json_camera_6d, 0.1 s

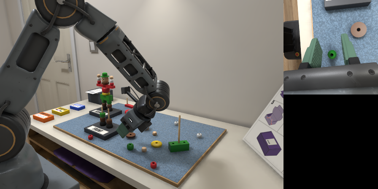R -54 121 701, -54 63 56, 55 -24 80, 40. Base. Camera 382, -2 -96 -26
{"arm": {"position": [-0.054, 0.121, 0.701], "rotation": [-0.631, -0.744, 0.219, 0.555, -0.235, 0.798], "gripper": 0.040}, "base": [0.000, 0.000, 0.000]}

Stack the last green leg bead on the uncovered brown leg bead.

{"arm": {"position": [-0.046, 0.140, 0.694], "rotation": [-0.634, -0.742, 0.218, 0.550, -0.235, 0.801], "gripper": 0.040}, "base": [0.000, 0.000, -0.001]}
